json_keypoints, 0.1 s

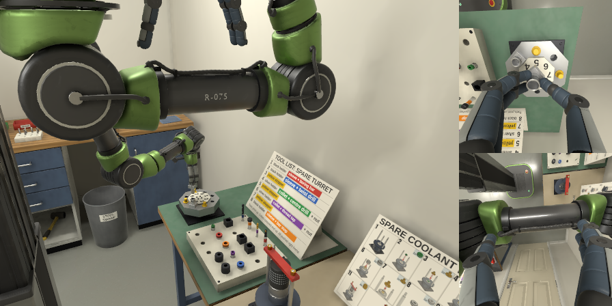R 258 -222 1616, 0 0 -100, 100 0 0, 126, tips 0 -75 146, 12 74 147, -12 74 147. L 485 504 974, 0 -3 -100, 12 99 -3, 13, tips 0 14 145, 12 -15 147, -12 -16 147. Base. Camera 85 -691 1639, 41 82 -39, 90 -44 0
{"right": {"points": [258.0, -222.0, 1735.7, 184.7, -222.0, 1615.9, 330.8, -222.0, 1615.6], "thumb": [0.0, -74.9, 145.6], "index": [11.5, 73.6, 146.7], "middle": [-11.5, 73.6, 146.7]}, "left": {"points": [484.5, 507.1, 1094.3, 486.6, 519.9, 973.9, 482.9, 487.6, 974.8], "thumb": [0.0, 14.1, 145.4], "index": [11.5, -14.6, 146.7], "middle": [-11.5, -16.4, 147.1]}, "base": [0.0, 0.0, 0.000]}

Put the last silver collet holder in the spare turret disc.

{"right": {"points": [257.8, -221.7, 1735.7, 184.7, -221.8, 1615.8, 330.8, -221.8, 1615.7]}, "left": {"points": [469.3, 552.1, 1073.2, 469.9, 558.8, 953.0, 469.8, 538.8, 953.5], "thumb": [0.0, 6.0, 142.7], "index": [11.5, -8.7, 144.5], "middle": [-11.5, -7.6, 144.1]}}
